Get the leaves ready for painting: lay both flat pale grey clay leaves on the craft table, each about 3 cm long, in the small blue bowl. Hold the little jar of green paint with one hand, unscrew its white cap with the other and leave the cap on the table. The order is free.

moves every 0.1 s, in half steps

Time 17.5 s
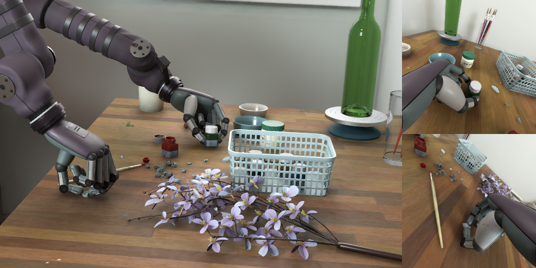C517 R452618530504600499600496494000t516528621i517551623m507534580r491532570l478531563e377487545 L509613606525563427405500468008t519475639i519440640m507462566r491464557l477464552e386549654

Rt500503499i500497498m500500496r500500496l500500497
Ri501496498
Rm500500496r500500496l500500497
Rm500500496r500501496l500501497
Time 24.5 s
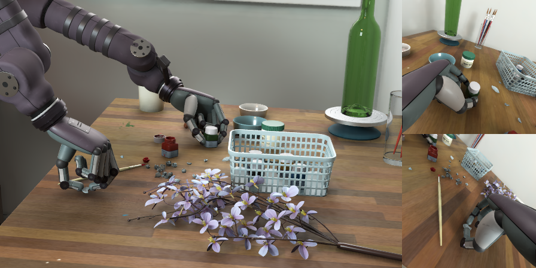C517 R453616531504600500600496506001t516527622i517550623m507536570r491535561l477534555e373487540 L509613606525563427405500468008t515475639i513440640m507462566r491464557l477464552e386549654

R498490501
hold
Lt499471490
hold
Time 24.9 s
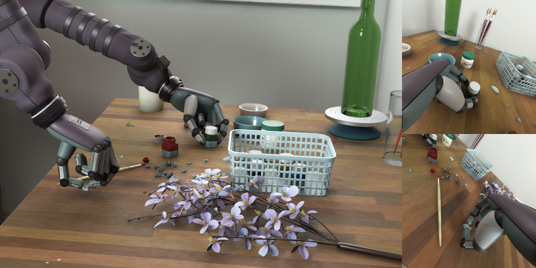C517 R453615531504600500600496506001t516527622i517550623m507536570r491535561l477534555e372486540 L509613606525563427405500468008t515475639i513440640m507462566r491464557l477464552e386549654

hold
R498480501 L495480503
R499458503 L490466507
R506428512499496498500 L469458518
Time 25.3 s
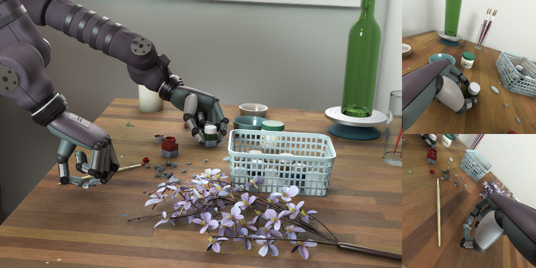C517 R453613531504600500600496506001t516527622i517550623m507536570r491535561l477534555e371485541 L509611606525563426405500468008t512475639i513440640m507462566r491464557l477464552e386546654

R517410525498494496500 L444464527
R535416547498492492500 L423476531500502500500
R552434570498490492500 L414488526t505471490
R564460584498490492500 L414494524501504502500
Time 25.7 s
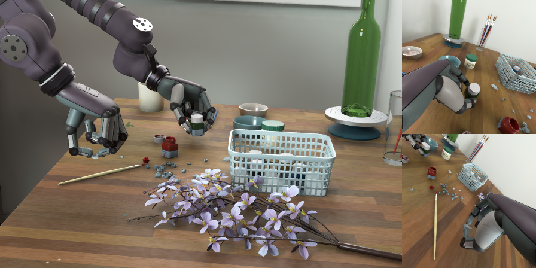C517 R458600537507600499599493510001t516527622i517550623m507536570r491535561l477534555e368479546 L499607611525563427405500468008t511475639i513440640m507462566r491464557l477464552e388526667

R570478588495490491500 L416496525501506502500
R574490590495490491500 L417492527
R577496597496488488500 L413494532e491516658
R584498605496488488500 L410492535499504498500e484518643
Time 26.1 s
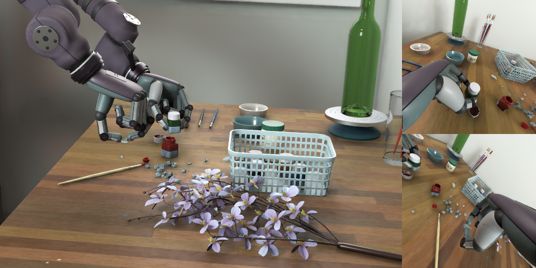C517 R470598551512599498598488516001t516527622i517550623m507536570r491535561l477534555e375479555 L486607615523564427405499469008t512475639i514440640m507462566r491464557l477464552e388522693

R588498610496488488500 L407494537e477518629
R590498613496488488500 L408494536499504498500e473512609
R590498613496486488500 L419512531
R590500613496486488500 L436526524
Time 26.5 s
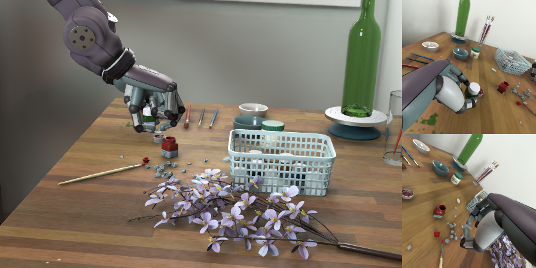C517 R485598568518598497596483523001t516527622i517550623m507536570r491535561l477534555e385483567 L472607620523564426404500471008t512475639i514440640m507462566r491464557l477464552e384525713

R590500613498486488500 L461534516
R590500613498486488500 L480532508
R590498613498486488500 L492522502
R590498613498486488500
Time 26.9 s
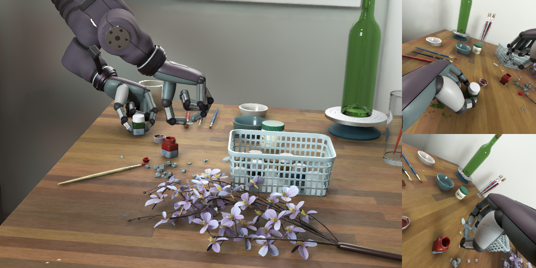C517 R500598587524597498593478531001t516527622i517550623m507536570r491535561l477534555e394490578 L467612622522563426404500471008t512475639i514440640m507462566r491464557l477464552e383530718

R589500612498486488500
R589500612498486488500
R589500612498486488500
R589500612500488487500
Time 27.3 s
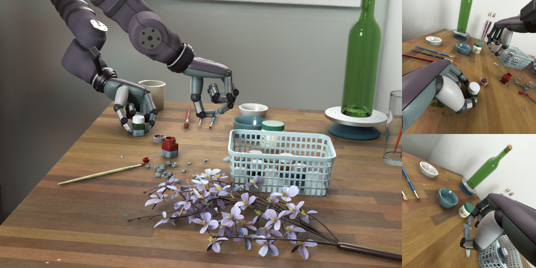C517 R515599605530595499588473538001t516527622i517550623m507536570r491535561l477534555e401500589 L467613622522563426404500471008t513475639i514440640m507462566r491464557l477464552e383530718

R589500612500488487500
R590504609500486487500
R586518606500486487500
R576536596500486487500
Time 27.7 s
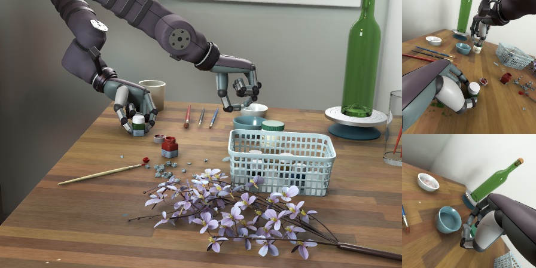C517 R531599623536593501583467545001t516527622i517550623m507536570r491535561l477534555e407516598 L467613622522563426404500471008t513475639i514440640m507462566r491464557l477464552e383530718

R555550566
R533556537501494493500
R513550511
R504542503t499501499i500498499
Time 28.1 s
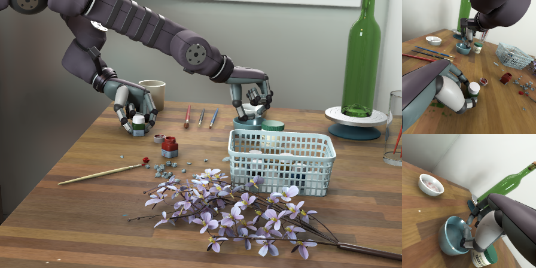C517 R538608632540592503580464548001t516527622i517550623m507536570r491535561l477534555e410535602 L467613622522563426404500471008t513475639i514440640m507462566r491464557l477464552e383530718

R497526499i500499500 Lt504470489i506529486
Rt500499500i500501500
Rt500496501i500503500
Rt500495501i500504499
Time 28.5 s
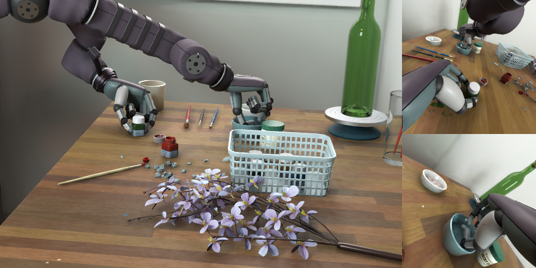C517 R538611632540591503579463548003t516526622i517551623m507536570r491535561l477534555e411538602 L467613622522563426404500471008t514475639i513440640m507462566r491464557l477464552e383530718

hold
hold
Rt500498499i500503501
hold
Ri499503502
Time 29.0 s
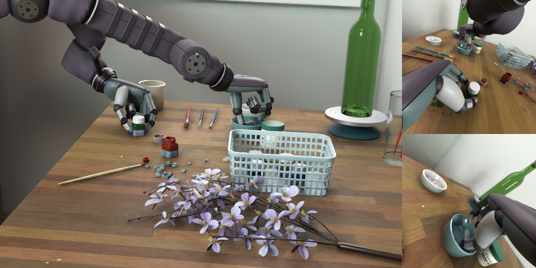C517 R538611632540592503579464548006t516523621i518553622m507536570r491535561l477534555e411538602 L467613622522563426404500471008t514475639i513440640m507462566r491464557l477464552e383531718

Ri499504502
hold
Rt500497501i499504503
Ri499505503
Rt499496501
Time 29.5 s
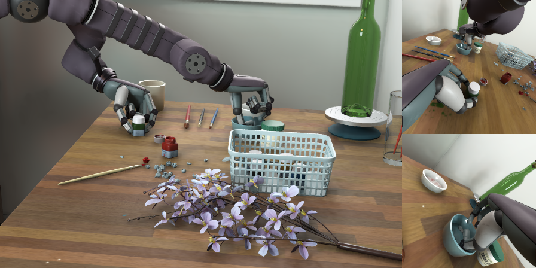C517 R538611632540592503579463548006t516523621i517553622m507536570r491535561l477534555e411538602 L467613622522563426404500471008t514475639i513440640m507462566r491464557l477464552e383531718

hold
Ri499506503
L500500500
Rt499496501
hold
Rt499495501i498507504
hold
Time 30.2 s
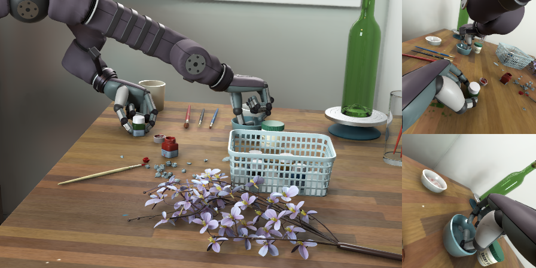C517 R538611632540591503579463548006t516523622i517553622m507536570r491535561l477534555e411538602 L467613622522563426404500471009t514475639i514440639m507462566r491464557l477464552e383531718

Ri499508504
Ri499508504
R497488499
R497472499t500494500i499509504 Lt502470489i506529487
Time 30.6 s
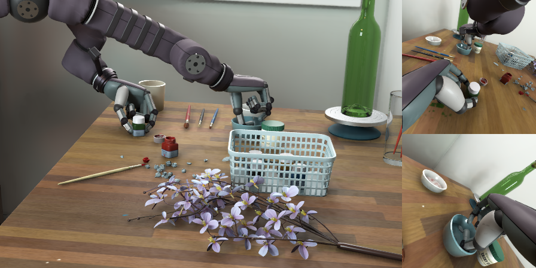C517 R538611632540592503579463548007t516523622i517553623m507536570r491535561l477534555e411538602 L467613622522563426404500471009t514475639i514441639m507462566r491464557l477464552e383531718

R495456498500506500500
R491444496500516504500
R485444488500528509500t499490501i499514498m500499504r500498504l500499503
R478450475500538513500t499486510i499522510m500499507r500498506l501498505
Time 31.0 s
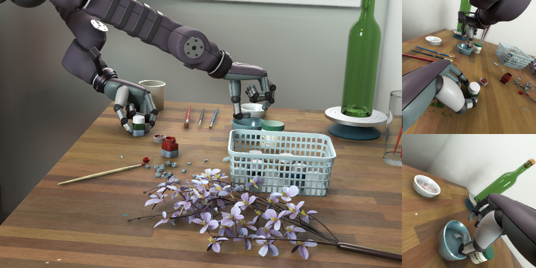C517 R537604630538593500585466541024t515513623i516568625m507535572r491534563l477534557e409531606 L467613622522563426404500471009t514475639i513441639m507462566r491464557l477464552e383531718

R474456464500544513500t499477517i499529515m500500507r500499507l501499505
R470466455500548513500t500480515i500520513m500500505r500499505l500499504
R468474451502548512500t502489507m500500503l500499503
R465484450502548512500t500497501r500499502
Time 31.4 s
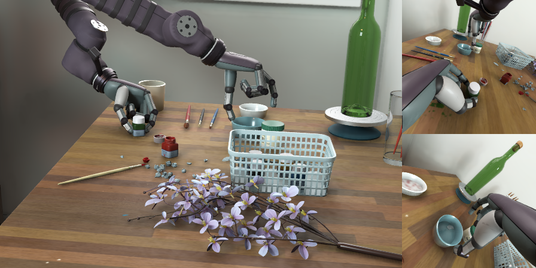C517 R532599623529595493594472518057t516492640i515593641m507535579r491532569l478532562e405525618 L467613622522563426404500471009t514475639i514441639m507462566r491464557l477464552e383531718

R465490450505548513500t500499500
R465494450505546513500
R464496449505546513500
R464498449505546513500
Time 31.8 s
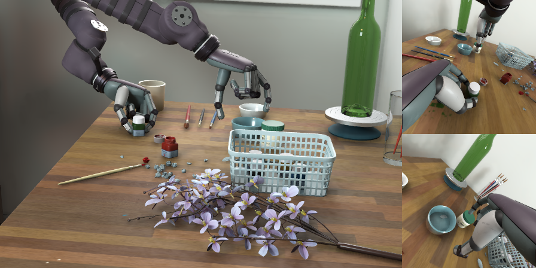C517 R526598615520597489598479492058t515491640i515593641m507535579r491532570l478532562e402524625 L467613622522563426404500471009t514475639i514441640m507462566r491464557l477464552e383531718

R464500447506546512500
R464500449508546512500
R464500449508546512500
R464500447508544512500
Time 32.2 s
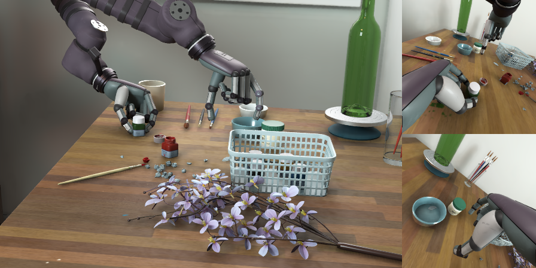C517 R520599607511599490593487466058t515491640i515593641m507535579r491532570l478532562e400524628 L467613622522563426404500471009t514475639i514441640m507462566r491464557l477464552e383531718

R464500447510544511500
R464502447512544510500
R464504447511544508500
R464506447511544508500
